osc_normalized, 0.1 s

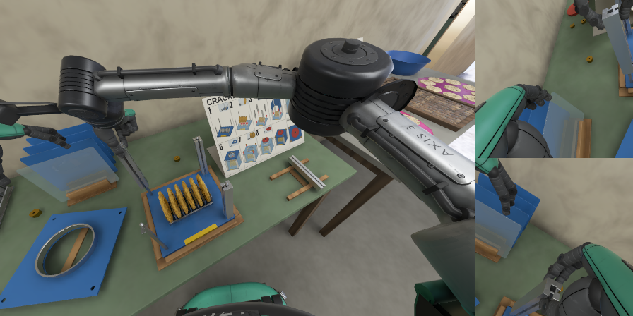R 461 239 245, -2 10 -99, 93 37 2, 18, tips 16 29 124, 24 62 125, 6 63 125, -10 43 57, -21 39 53. L 457 442 224, 0 0 -100, -86 51 0, 96, tips 15 18 120, 21 -111 121, 4 -112 122, -12 -113 118, -28 -110 98. Base. Head -7 42. Camera 124 -10 546, 67 -9 -74, -12 -99 1

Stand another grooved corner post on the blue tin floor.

[0.001, 0.001, -0.088, 0.000, 0.000, 0.000, 0.92, 0.000, 0.000, 0.000, 0.000, 0.000, 0.000, 0.000, 0.000, 0.000, 0.000, 0.000, 0.000, 0.000, 0.000, 0.000, 0.000, 0.000, 0.000, 0.000, 0.000, 0.000, -1.00, 0.000, 0.000, 0.000, 0.000, 0.000, 0.000, 0.000, 0.000, 0.000, 0.000, 0.000, 0.000, 0.000, 0.000, 0.000, 0.000, 0.000, 0.000, 0.000, 0.000]
